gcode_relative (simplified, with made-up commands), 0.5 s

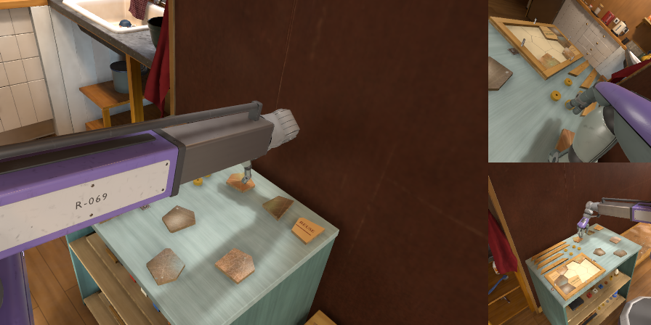R 660 327 81, -2 4 -100, -41 91 4, 68, tips 15 6 122, 24 89 123, 6 89 123, -9 32 78, -19 33 70. Base. Camera 215 -376 719, 46 67 -58, 86 -50 10

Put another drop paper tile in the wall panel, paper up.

G91 G1 X71.6 Y-81.5 Z-8.3 A-1.6 B-0.3 C-3.3 S68.1
